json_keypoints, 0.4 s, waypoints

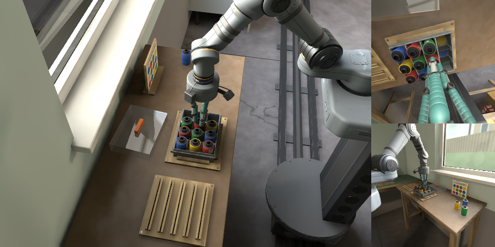R 558 153 92, 1 0 -100, 50 -87 0, 17. Base. Camera 473 953 1046, 11 -63 -77, -98 -18 1
{"arm": {"points": [557.3, 152.9, 212.1, 548.6, 169.0, 92.0, 567.2, 136.4, 92.2]}, "base": [0.0, 0.0, 0.000]}

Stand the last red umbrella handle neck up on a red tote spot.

{"arm": {"points": [557.3, 152.8, 210.3, 545.1, 175.6, 90.2, 571.3, 129.9, 90.5]}, "base": [0.0, 0.1, 0.000]}
